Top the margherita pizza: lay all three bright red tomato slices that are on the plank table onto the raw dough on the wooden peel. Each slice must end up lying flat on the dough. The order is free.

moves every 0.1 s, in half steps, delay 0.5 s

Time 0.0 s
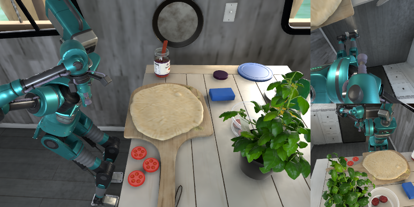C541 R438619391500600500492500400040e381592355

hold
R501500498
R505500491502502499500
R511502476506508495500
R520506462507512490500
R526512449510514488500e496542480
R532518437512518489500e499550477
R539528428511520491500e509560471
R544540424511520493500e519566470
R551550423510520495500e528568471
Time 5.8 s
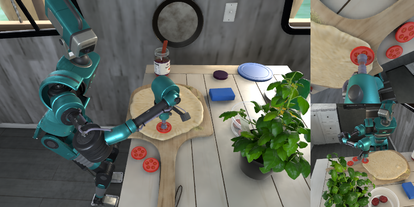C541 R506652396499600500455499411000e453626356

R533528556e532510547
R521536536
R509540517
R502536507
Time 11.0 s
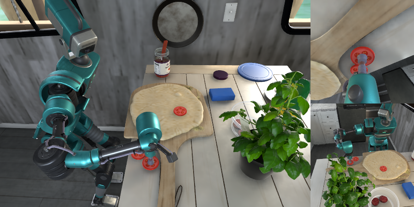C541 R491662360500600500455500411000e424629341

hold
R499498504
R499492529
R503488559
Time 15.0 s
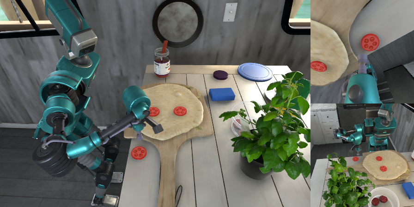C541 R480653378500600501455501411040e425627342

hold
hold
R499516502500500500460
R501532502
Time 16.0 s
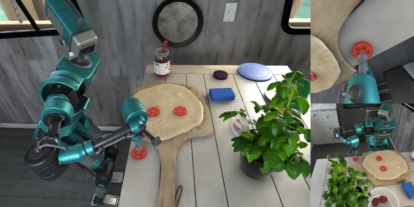C541 R479661373500600500455500411000e419629340

R500490500
R500476500
R501460504
R503452509
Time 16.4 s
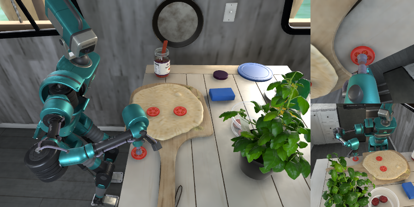C541 R479667373500600500455500411000e418630340

R508458515
R507468519
R505484512
hold
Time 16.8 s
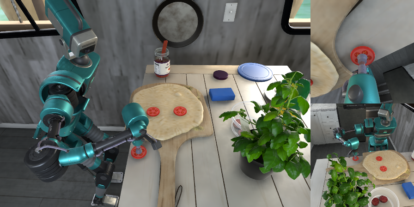C541 R479664373500600500455500411000e418629340

R500500500
hold
R502498507
R512492531e525486506
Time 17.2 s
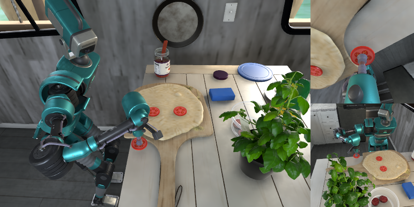C541 R480655376500600500455500411000e423628341

R522486557e550484515
R532486579
R538492593
R541496600
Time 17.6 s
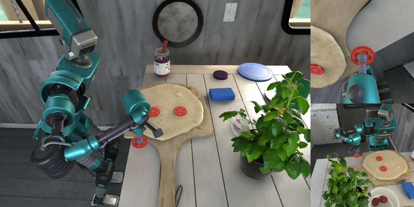C541 R480655377500600500455500411000e423628341

R540498602
R541498600
R541500600
R539500600
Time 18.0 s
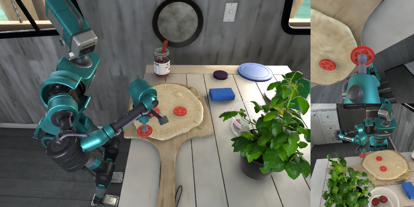C541 R486652391500600500455500411000e434625345

R539500600e563484576
R539500598
R538502595
R534514581
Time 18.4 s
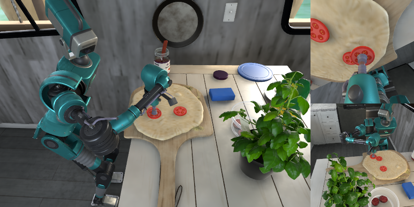C541 R495651414500600500455500411000e454624357

R526524564
R517536541
R511542520
R504534507
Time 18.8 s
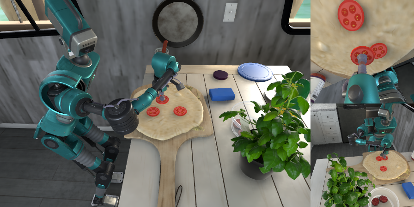C541 R504652436499600500455500411000e469621374

R501524502500500500530
R500512500
hold
hold
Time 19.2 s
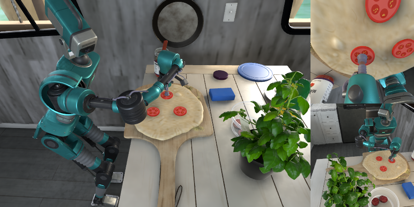C541 R509658448500600500455500411000e476623388

R500500500
hold
hold
R500480500
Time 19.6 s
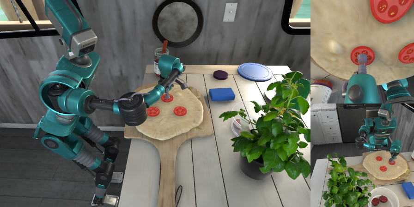C541 R510662449500600500455500411040e476625388

R500456500
R494436498
R489426496
R483428495e490446497
R479436494e486446492
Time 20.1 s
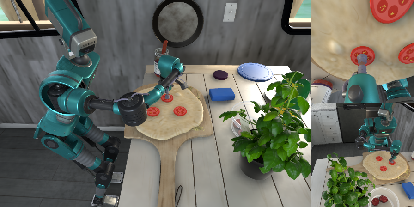C541 R510661449500600500455500411040e476625388

R480450492e485458489
R485466493e486464492
R490484497e491478495
Re497494497
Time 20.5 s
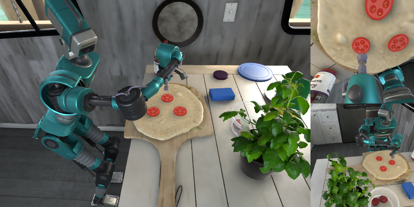C541 R508647449500600500455500411040e476619389

hold
hold
hold
hold
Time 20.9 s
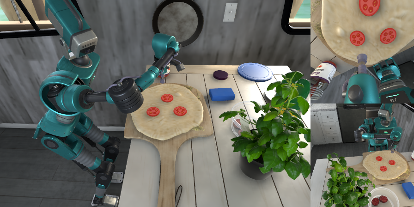C541 R504637447500600500455500411040e473609387

hold
hold
hold
hold
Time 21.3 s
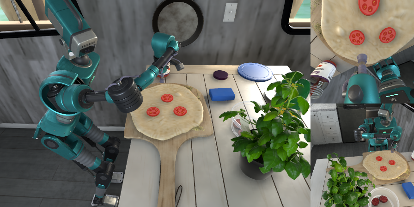C541 R504637447500600500455500411040e472608387

hold
hold
hold
hold
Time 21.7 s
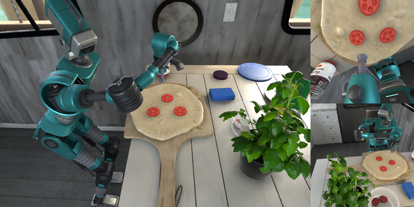C541 R504637447500600500455500411040e472608387

hold
hold
hold
hold
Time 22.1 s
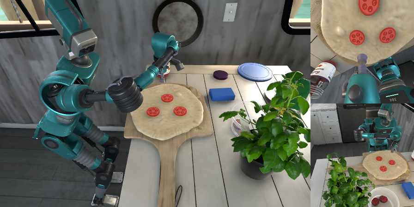C541 R504637447500600500455500411040e472608387

done
